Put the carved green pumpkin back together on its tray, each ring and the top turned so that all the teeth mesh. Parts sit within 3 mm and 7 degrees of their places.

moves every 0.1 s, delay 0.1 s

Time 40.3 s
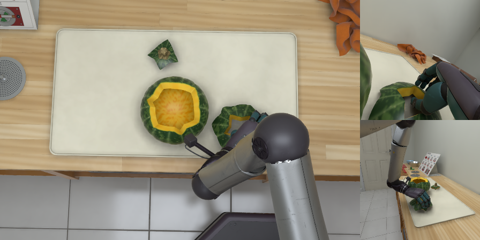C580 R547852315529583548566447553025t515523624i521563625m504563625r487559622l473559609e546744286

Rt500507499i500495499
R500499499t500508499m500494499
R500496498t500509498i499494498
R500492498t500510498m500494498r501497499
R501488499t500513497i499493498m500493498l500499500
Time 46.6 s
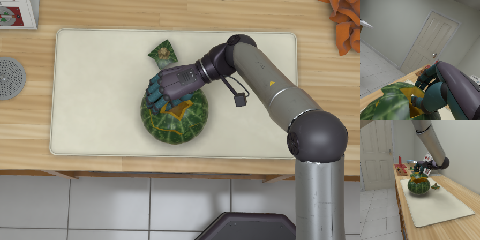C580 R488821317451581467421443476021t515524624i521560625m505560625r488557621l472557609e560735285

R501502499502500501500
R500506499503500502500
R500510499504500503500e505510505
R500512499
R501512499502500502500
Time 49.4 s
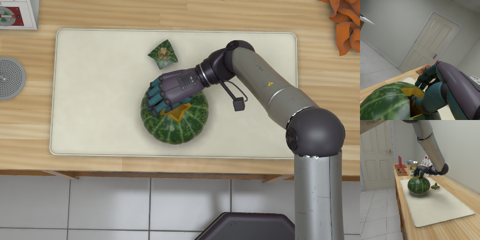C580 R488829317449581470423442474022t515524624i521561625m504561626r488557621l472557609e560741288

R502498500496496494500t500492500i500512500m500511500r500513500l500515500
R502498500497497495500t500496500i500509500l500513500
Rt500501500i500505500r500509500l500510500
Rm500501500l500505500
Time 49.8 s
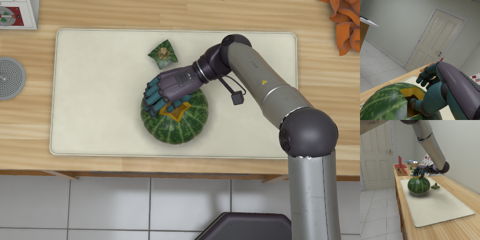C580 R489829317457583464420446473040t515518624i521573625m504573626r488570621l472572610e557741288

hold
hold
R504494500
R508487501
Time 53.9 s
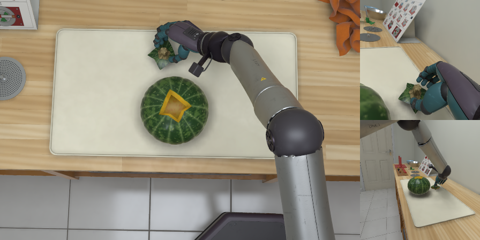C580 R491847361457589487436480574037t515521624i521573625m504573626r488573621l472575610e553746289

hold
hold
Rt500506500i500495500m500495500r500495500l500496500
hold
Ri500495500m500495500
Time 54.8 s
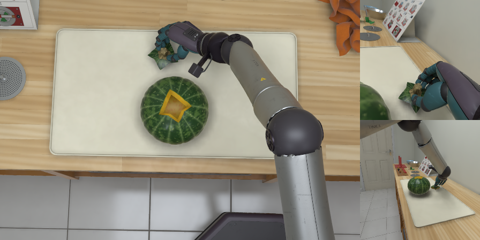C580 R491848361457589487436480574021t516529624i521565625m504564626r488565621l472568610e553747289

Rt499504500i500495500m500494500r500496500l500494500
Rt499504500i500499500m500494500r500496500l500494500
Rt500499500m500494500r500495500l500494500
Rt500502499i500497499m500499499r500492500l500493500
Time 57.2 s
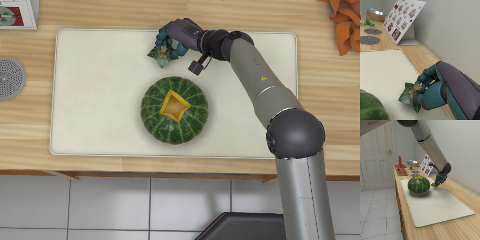C580 R491840361456589487436479574011t515533624i521562626m504557625r488553621l472555610e552740287

R501488498
hold
hold
hold
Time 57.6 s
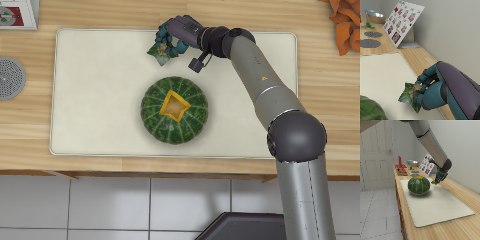C580 R491837360457589487436480574011t515533624i521561626m504556625r488553621l472555610e552738286

R501492499500499500500
R501483498e503492497
R502469495501496500500
R503459489501493500500
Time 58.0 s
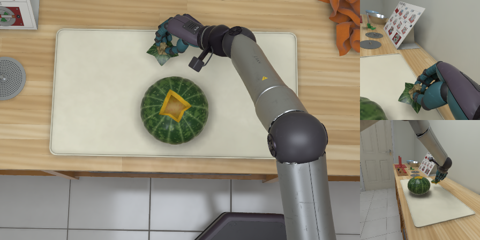C580 R491834360457589487436480574011t515533624i521561626m504556625r488553621l472555610e552737285

R505451478501490499500
R506450468501489499500
R508454457501489499500
R510462449501488499500
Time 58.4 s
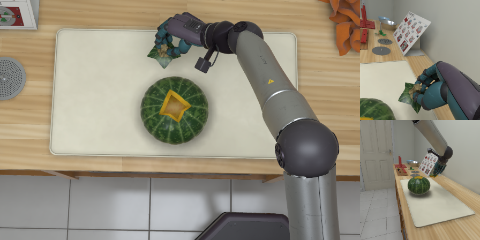C580 R492818353459590484428479566011t515533624i521561626m504556625r488553621l472555610e553726280

R512472442501488499500
R512481439501488499500e513465473
R512492441501488499500t503512497
R511501447501489499500
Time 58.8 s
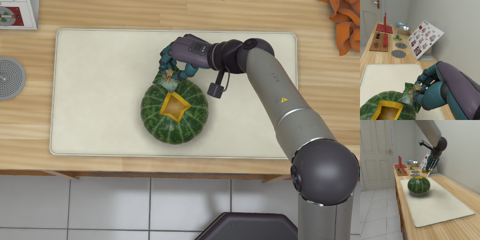C580 R496809331463591480418479554011t515533624i521561626m504556625r488553621l472555610e558709268

R508509461500492499500
R505512475500494499500
R503509487
hold
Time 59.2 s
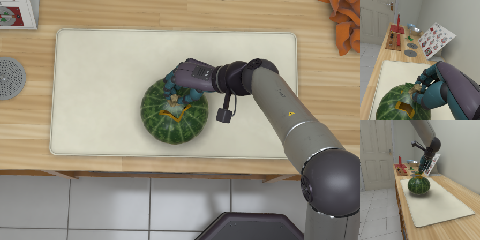C580 R498812321466591477414480547011t515533624i521561626m504556625r488553621l472555610e559707266

hold
hold
hold
R501505499
R501511499
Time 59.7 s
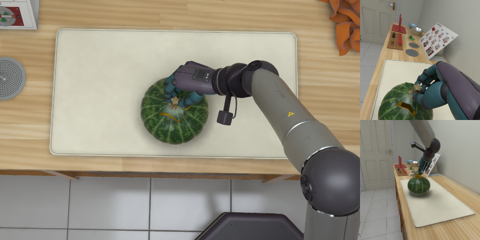C580 R498812320466591477414480547011t515533624i521561626m504556625r488553621l472555610e559707266

R501515498
R501515499
R501513499
R501512499
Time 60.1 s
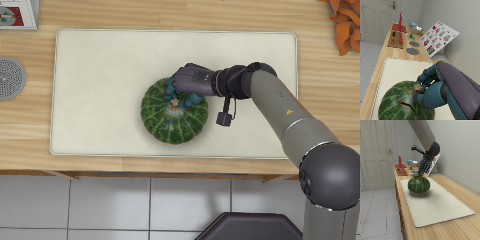C580 R498817320466591477414480547011t515533624i521561626m504556625r488553621l472555610e559709268

R501509499
R501507499
hold
R502503498500500499500i499489496
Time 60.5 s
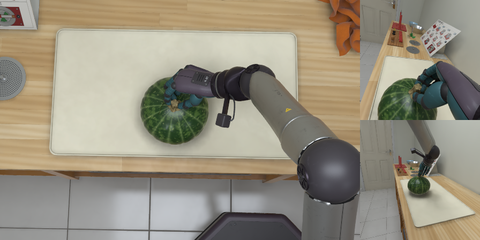C580 R498820321466591477414480547011t515533624i522562626m504556625r488553621l472555610e559712270

R502501498
hold
hold
R501499499
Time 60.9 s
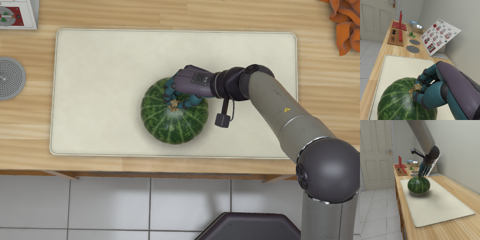C580 R498821321467592477414480547011t515534624i521562626m504557625r488553621l472555610e559712270

hold
hold
hold
R501499499
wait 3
Rt503511497
Rt501505499i499495499m500499500
R502500498t500499500i500501500m500501500
R502501497t500498500i500502500m500503500r500503500l500503500
Rt500496500i500504500m500505500r500505500l500505500
Rt500489500i500510499m500513500r500514500l500518500
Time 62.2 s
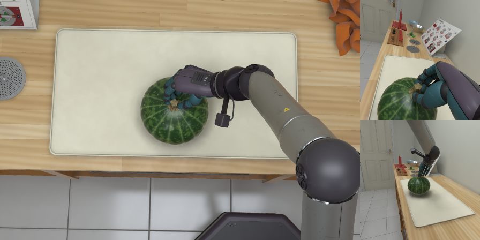C580 R498821321467592477414481547014t515532624i521564626m504558626r488554621l472555610e558712270

Ri500511499m501512499
Rt500493500i500506499m501512499r500510500
Rt500498500i500499500m500504500r500507500
hold
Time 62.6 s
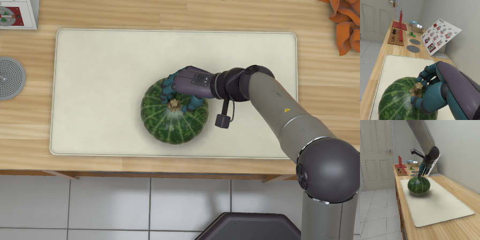C580 R498821320467592477414481547035t515522624i521575625m504571625r488567621l472572610e558712270

hold
Rm500499500
R501498499
hold
R501497499
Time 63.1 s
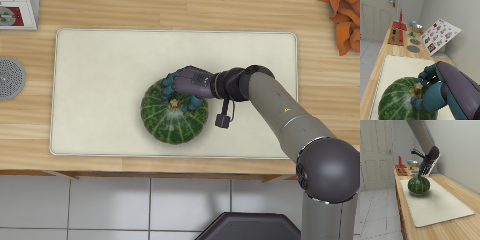C580 R498821320467592477414481547035t515522624i521571625m504572625r488572621l472573610e558712270

hold
hold
hold
R501493499t500493500i500507500m500507500r500507500l501508500
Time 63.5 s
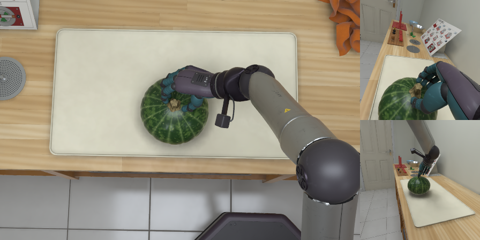C580 R498821320467592477414481547034t515522624i521571625m504572625r488572621l472573610e558711270

R501486499t500483500i500517500m500516500r500517500l501515500
R501473499r500514500
R502463496r500510500
R509460484l500503499
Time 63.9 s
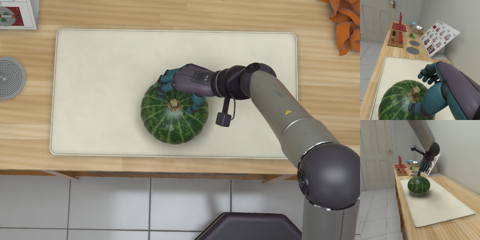C580 R498815320467592477414481547064t515507625i521587625m504586625r488586622l473588610e558709268

R518464468m500501500
R526474454
R529481449
R528487449
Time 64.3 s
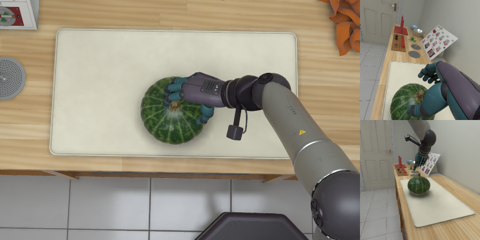C580 R504804310467592478414480547068t515505624i521588625m504588625r488588622l473588609e561699256

R525490454
R520492464
R514494475
R508496486
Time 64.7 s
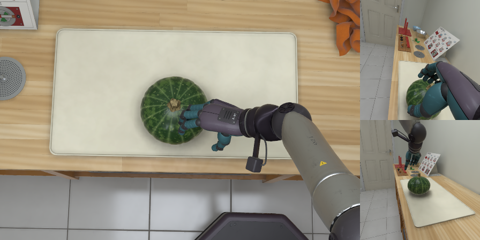C580 R512801294467592478414480547068t515505624i521588625m504588625r488588622l473588609e565691243

hold
hold
hold
hold
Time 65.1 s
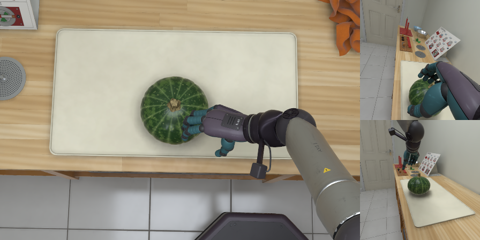C580 R513800293467592477414480547068t515505624i521588625m504588625r488588622l473588609e565690241

hold
hold
hold
hold
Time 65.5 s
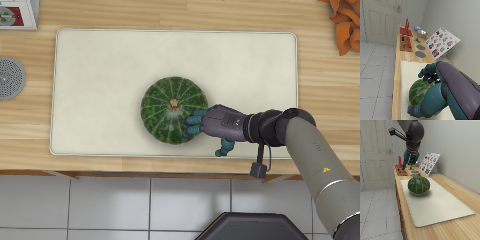C580 R513800293467592477414481547068t515505624i521588625m504588625r488588622l473588609e565690242

hold
hold
hold
hold
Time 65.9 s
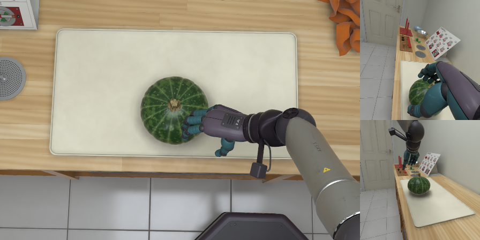C580 R513800293467592477414481547068t515505624i521588625m504588625r488588622l473588609e565690242

done
